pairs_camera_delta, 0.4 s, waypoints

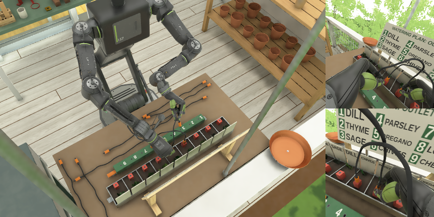R 43 204 1409, 34 28 90, 61 66 -44, 0, tips 18 37 124, 16 58 125, 6 45 63, -10 42 56, -22 42 51. L 72 49 1410, -2 100 9, -100 -2 -1, 0, tips 15 -42 125, 17 -52 126, 6 -43 74, -10 -40 66, -21 -39 59. Base. Camera 2206, 3 -53 -85

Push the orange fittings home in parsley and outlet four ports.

R: position x=-1 y=+4 z=+13 rotation rx=+0.4 ry=-0.9 rz=+0.3 thumb thumb_x=+3 thumb_y=+37 thumb_z=-20 index index_x=+8 index_y=-35 index_z=-22 middle middle_x=+0 middle_y=+0 middle_z=+0 ring ring_x=+0 ring_y=+0 ring_z=+0 little little_x=+1 little_y=-1 little_z=+0 | L: position x=+0 y=-49 z=-7 rotation rx=-1.0 ry=+3.4 rz=+5.6 thumb thumb_x=+6 thumb_y=-41 thumb_z=-25 index index_x=+8 index_y=+40 index_z=-26 middle middle_x=+0 middle_y=+0 middle_z=-5 ring ring_x=+0 ring_y=+0 ring_z=-5 little little_x=+1 little_y=-1 little_z=-5 | base forward=+0 left=+0 turn_left=+0.0
